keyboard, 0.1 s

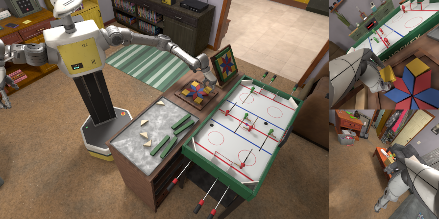R -732 691 651, 0 100 0, 5 0 -100, 104, tips 9 -10 133, 25 112 135, 7 113 135, -11 113 131. L 330 1052 1068, -2 100 1, -76 -2 65, 29, tips 13 -19 134, 17 -81 135, 7 -49 69, -11 -45 62. Base. Camera 1129, 0 77 64, 100 0 0

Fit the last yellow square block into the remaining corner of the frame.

L> d7 f4 w4 x15
